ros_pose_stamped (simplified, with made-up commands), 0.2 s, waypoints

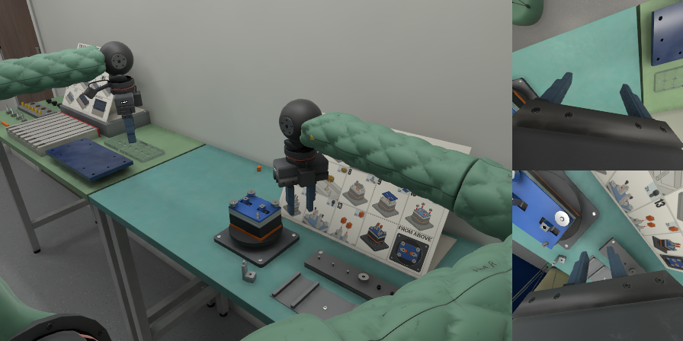R 732 -83 982, 0 1 -100, 68 -74 0, 34. L 784 459 1064, 0 0 -100, 71 71 0, 88. Camera 5 -389 1487, 77 44 -46, 47 -88 -5
right_pose: {position: {x: 0.7321, y: -0.0829, z: 0.9819}, orientation: {x: -0.932, y: -0.364, z: -0.003, w: 0.003}}
right_gripper: {position: 0.0337}
left_pose: {position: {x: 0.7844, y: 0.4586, z: 1.0643}, orientation: {x: 0.382, y: 0.924, z: -0.001, w: 0.001}}
left_gripper: {position: 0.0881}

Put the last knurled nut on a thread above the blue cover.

right_pose: {position: {x: 0.7151, y: -0.1422, z: 0.9673}, orientation: {x: -0.854, y: -0.520, z: 0.002, w: 0.001}}
left_pose: {position: {x: 0.7848, y: 0.4594, z: 1.0634}, orientation: {x: 0.382, y: 0.924, z: -0.001, w: 0.000}}
